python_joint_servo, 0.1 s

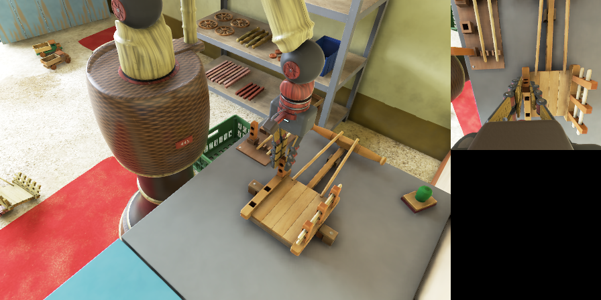R joints -13 12 34 102 0 31 -89, 510 110 98, 0 0 -100, 98 20 0, 16. Torso joints 257. Base. Camera 856 -344 689, -56 43 -71, 61 79 0
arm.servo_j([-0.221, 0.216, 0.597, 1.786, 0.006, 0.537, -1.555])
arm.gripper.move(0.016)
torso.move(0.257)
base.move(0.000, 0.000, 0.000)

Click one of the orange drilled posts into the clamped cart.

arm.servo_j([-0.221, 0.229, 0.606, 1.783, 0.008, 0.518, -1.556])
arm.gripper.move(0.000)
